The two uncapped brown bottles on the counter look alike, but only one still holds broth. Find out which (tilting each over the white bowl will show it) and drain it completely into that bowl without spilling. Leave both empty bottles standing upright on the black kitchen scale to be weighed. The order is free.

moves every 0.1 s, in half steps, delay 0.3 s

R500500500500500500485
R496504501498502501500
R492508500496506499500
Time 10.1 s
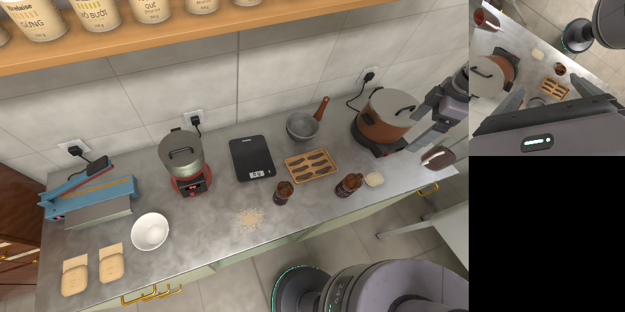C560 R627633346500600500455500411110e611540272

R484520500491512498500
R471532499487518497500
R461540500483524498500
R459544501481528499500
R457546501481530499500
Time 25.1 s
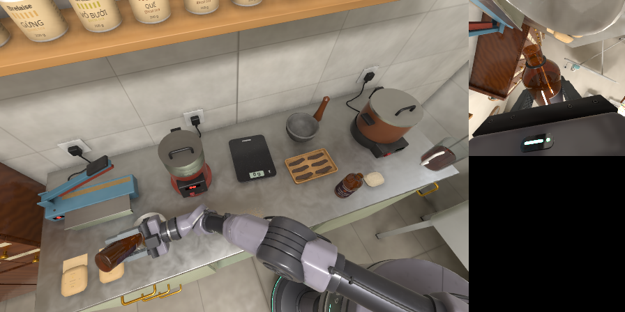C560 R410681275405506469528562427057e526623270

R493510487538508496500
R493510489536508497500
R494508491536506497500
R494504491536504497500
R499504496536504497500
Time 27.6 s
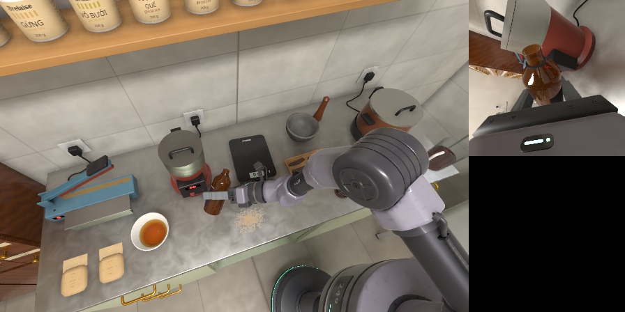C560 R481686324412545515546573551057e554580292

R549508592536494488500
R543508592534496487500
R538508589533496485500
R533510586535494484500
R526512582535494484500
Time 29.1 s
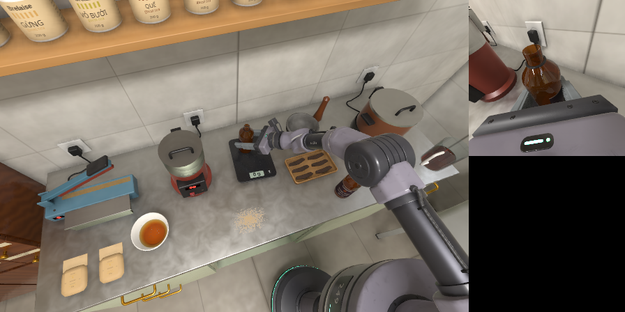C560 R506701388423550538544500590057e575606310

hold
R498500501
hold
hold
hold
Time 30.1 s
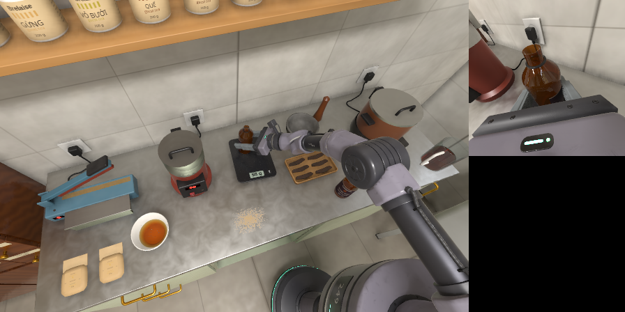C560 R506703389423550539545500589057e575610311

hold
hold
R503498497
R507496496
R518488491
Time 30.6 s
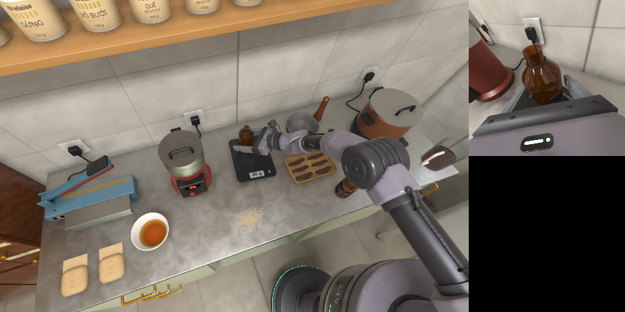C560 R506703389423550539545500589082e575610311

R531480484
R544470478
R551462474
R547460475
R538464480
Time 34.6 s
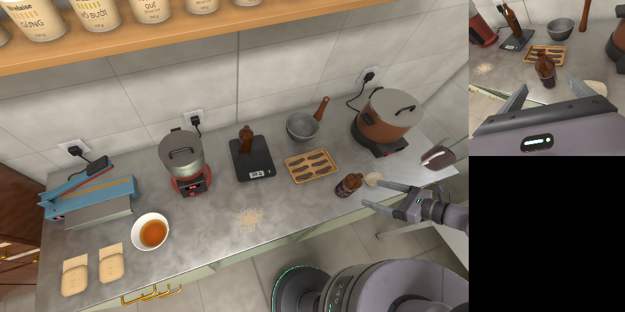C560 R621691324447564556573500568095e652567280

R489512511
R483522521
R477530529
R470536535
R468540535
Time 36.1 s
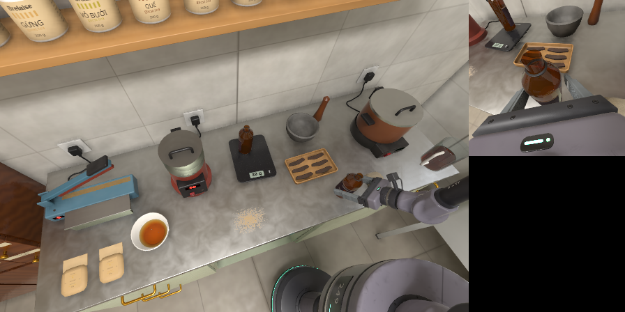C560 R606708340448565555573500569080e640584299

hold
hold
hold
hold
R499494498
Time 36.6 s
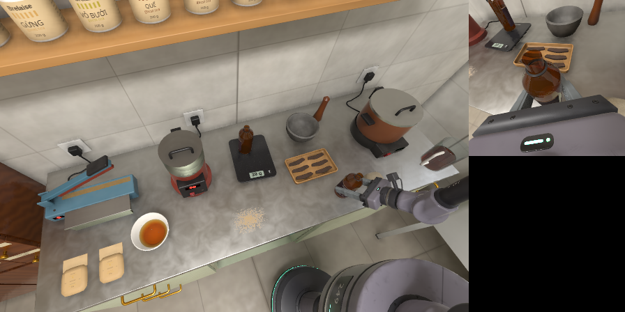C560 R606708340448565555573500569058e640584299

R498484501
R487462506
R470444510
R443438519
R421444529502500501500
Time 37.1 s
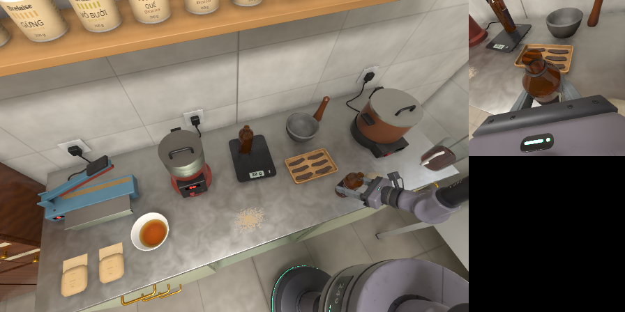C560 R606705340448565555573500568058e640583299

R410458536
R404468538
R401478539501500502500
R399486541
R400492543
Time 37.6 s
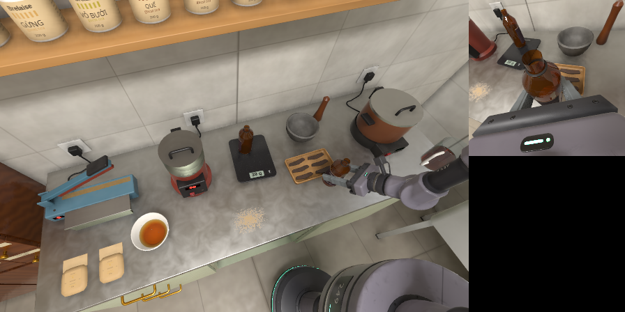C560 R587691347448565556573500568058e622569299

R402496543
R402502543
R400506543
R402512545
R402516545
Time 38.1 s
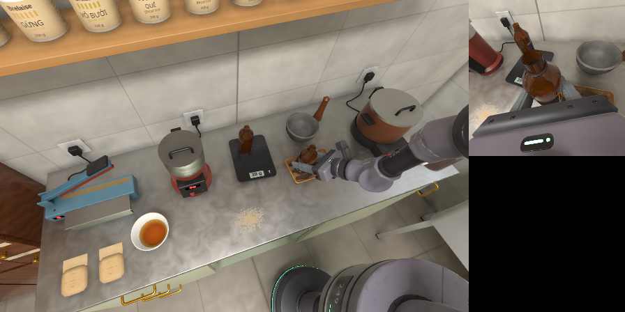C560 R559689359448565556573500568058e598567301

R404522544
R410530543
R423538537
R441542528
R465538517
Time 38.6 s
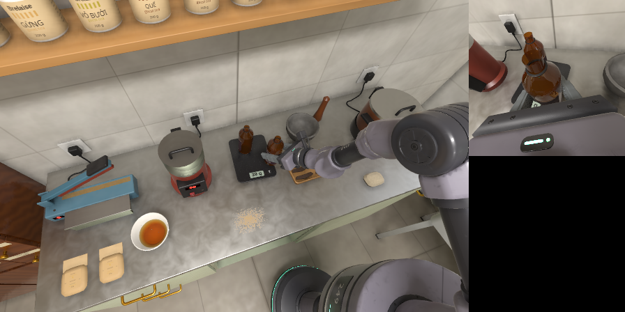C560 R532693370448565555573500568058e579575302

R484532510
R497522505
R501512502
hold
hold
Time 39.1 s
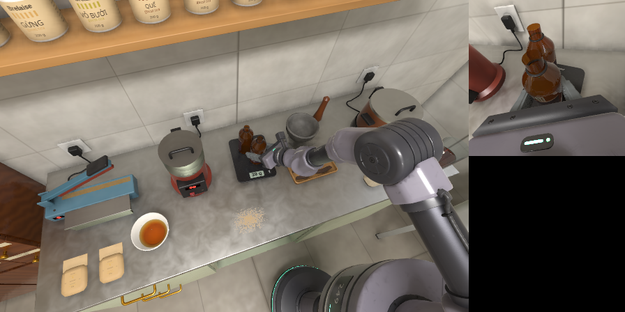C560 R520703376447564556573500568058e570587304

hold
R500500500500500500524
hold
hold
hold
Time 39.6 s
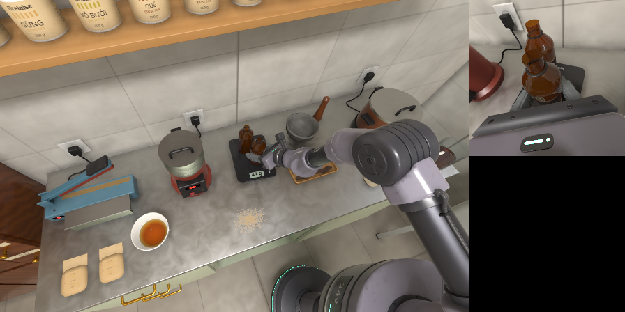C560 R520704376448564556573500568058e570589305

hold
hold
R503498497
R507494494
R513484486
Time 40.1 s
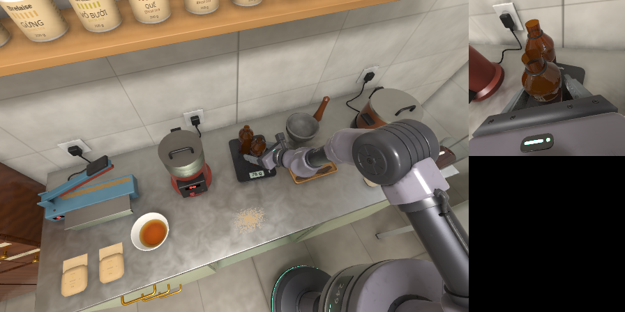C560 R520704376448564556573500568082e570589305

R524470473
R534454464
R537440461
R535430462
R530426465
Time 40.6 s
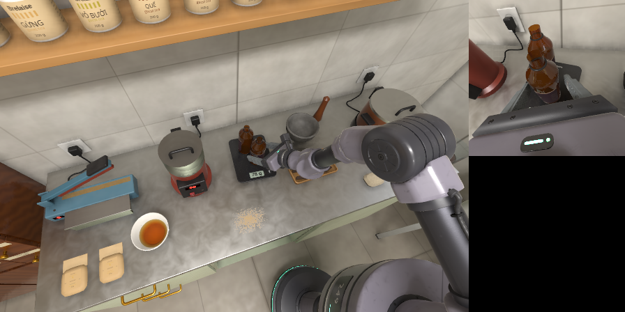C560 R525698372448564556573500568082e572583303

R525428471
R522434475
R518448483
R511466489
R505482495
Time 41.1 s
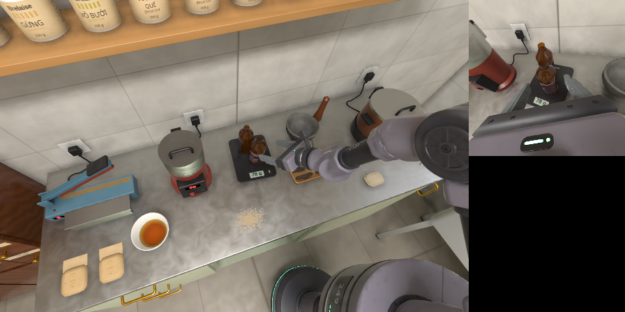C560 R533679362448564556573500568082e579564295

hold
hold
hold
hold
hold
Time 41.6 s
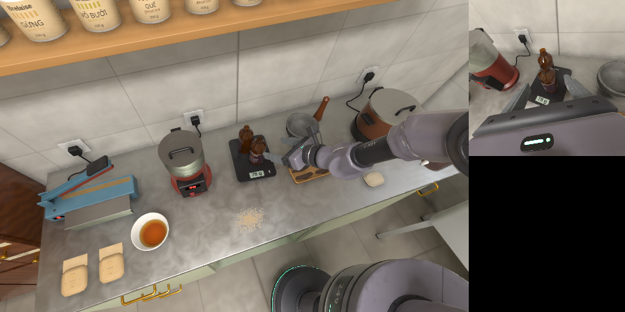C560 R536673360448564556573500568082e582557290

hold
hold
hold
hold
hold
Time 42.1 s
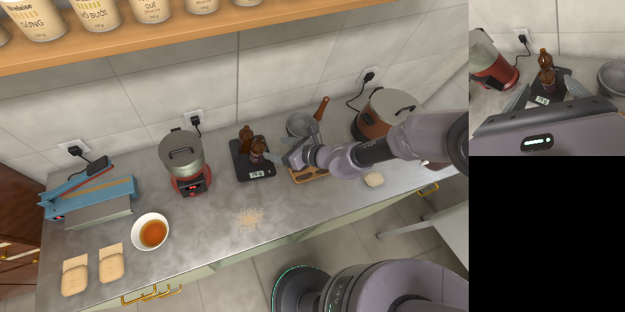C560 R536673360448564556573500568082e582557290

hold
hold
hold
hold
hold
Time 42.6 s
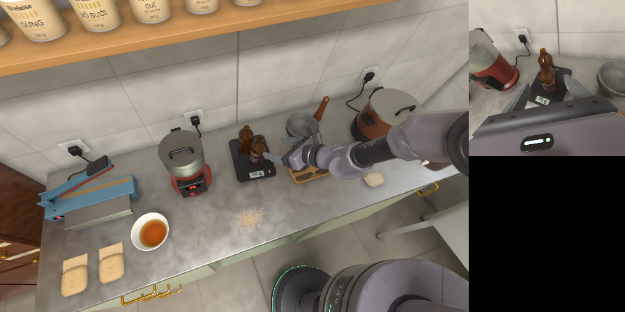C560 R536673360448564556573500568082e582557290

hold
hold
hold
hold
hold
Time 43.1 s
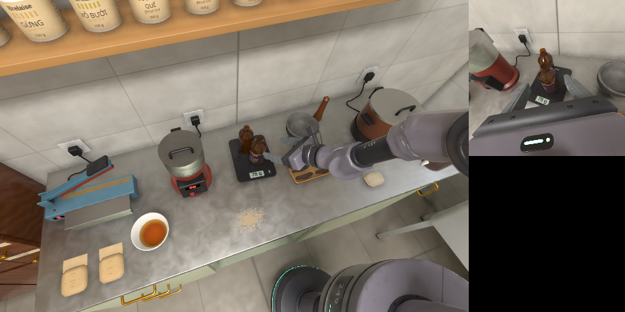C560 R536673360448564556573500568082e582557290

done
